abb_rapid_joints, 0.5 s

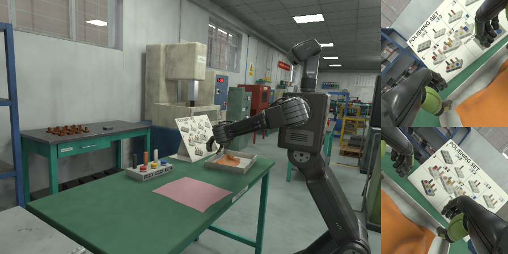R joints 66 70 -86 104 -137 31 -137, 537 -314 94, 23 4 -97, 94 26 23, 32, tips 15 24 124, 21 70 125, 4 71 125, -12 71 122, -28 73 109. L joints 67 -3 -89 82 17 -84 83, 521 -127 90, 22 2 -97, -97 7 -22, 32, tips 15 -23 124, 21 -70 125, 4 -71 125, -13 -71 122, -28 -72 109. Torso joints 458. Base. Camera -117 1206 472, 52 -84 -16, -85 -53 5
T_ROB_R: MoveAbsJ [66.1,69.8,-85.8,104.2,-136.8,30.7,-137.2], vmax, fine, tool0;
T_ROB_R: g_MoveTo 31.6;
T_ROB_R: Set_thumb [14.7,23.6,124.2];
T_ROB_R: Set_index [21.0,69.7,124.9];
T_ROB_R: Set_middle [3.6,70.7,125.2];
T_ROB_R: Set_ring [-12.5,70.9,121.8];
T_ROB_R: Set_little [-27.9,72.7,109.4];
T_ROB_L: MoveAbsJ [66.7,-3.0,-88.7,81.9,16.9,-84.0,83.2], vmax, fine, tool0;
T_ROB_L: g_MoveTo 32.3;
T_ROB_L: Set_thumb [15.0,-23.4,124.2];
T_ROB_L: Set_index [20.8,-70.4,125.1];
T_ROB_L: Set_middle [4.1,-70.9,124.8];
T_ROB_L: Set_ring [-12.7,-70.9,121.8];
T_ROB_L: Set_little [-27.6,-72.4,109.3];
Set_torso [458.0];
Set_base [0.0,0.0,0.0];

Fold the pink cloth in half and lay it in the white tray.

T_ROB_R: MoveAbsJ [65.3,68.8,-84.9,105.9,-139.4,33.4,-134.3], vmax, fine, tool0;
T_ROB_R: g_MoveTo 31.8;
T_ROB_R: Set_thumb [14.9,23.4,124.2];
T_ROB_R: Set_index [21.0,69.8,124.9];
T_ROB_R: Set_middle [3.6,70.7,125.1];
T_ROB_R: Set_ring [-12.5,71.0,121.7];
T_ROB_R: Set_little [-27.9,72.9,109.4];
T_ROB_L: MoveAbsJ [66.4,-0.3,-88.5,85.2,16.9,-84.5,82.9], vmax, fine, tool0;
T_ROB_L: Set_thumb [15.1,-23.2,124.3];
T_ROB_L: Set_index [20.7,-70.5,125.0];
T_ROB_L: Set_middle [4.1,-70.5,125.0];
T_ROB_L: Set_ring [-12.6,-71.0,121.8];
T_ROB_L: Set_little [-27.5,-72.6,109.4];
